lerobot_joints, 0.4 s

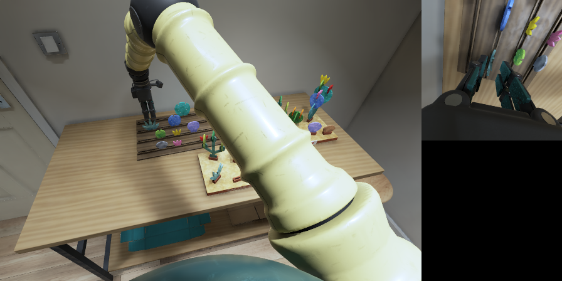R joints 118 -15 2 63 7 -54 105, 935 -11 119, 0 0 -100, -100 8 0, 29. Torso joints 650. Base. Camera 127 -27 701, 66 -23 -71, -33 -94 0
{"j1.pos": 118.1, "j2.pos": -14.8, "j3.pos": 1.7, "j4.pos": 63.3, "j5.pos": 6.8, "j6.pos": -53.9, "j7.pos": 104.6, "grip.pos": 26, "t1.pos": 650.4, "forward.pos": 0.0, "left.pos": 0.0, "turn_left.pos": 0.0}

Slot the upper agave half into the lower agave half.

{"j1.pos": 116.6, "j2.pos": -14.3, "j3.pos": 3.4, "j4.pos": 62.4, "j5.pos": 4.3, "j6.pos": -53.2, "j7.pos": 106.4, "grip.pos": 26, "t1.pos": 650.5, "forward.pos": 0.1, "left.pos": 0.0, "turn_left.pos": 0.0}
